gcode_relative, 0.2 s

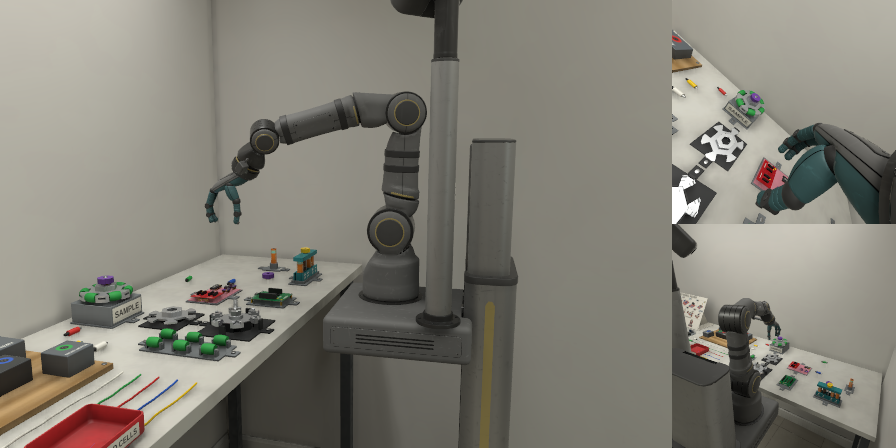R 438 78 236, 0 0 -100, 98 -20 0, 52, tips 13 7 105, 20 71 105, 5 71 105. Base. Camera -125 1271 436, 24 -96 -16, -97 -24 0

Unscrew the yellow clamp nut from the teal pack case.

G91 G1 X-6.1 Y-31.5 Z-5.9 A0.1 B-0.1 C-7.6 S44.6
M100 (thumb) 0.0 3.5 0.1
M100 (index) 0.0 -2.6 -0.1
M100 (middle) 0.0 -2.4 0.1
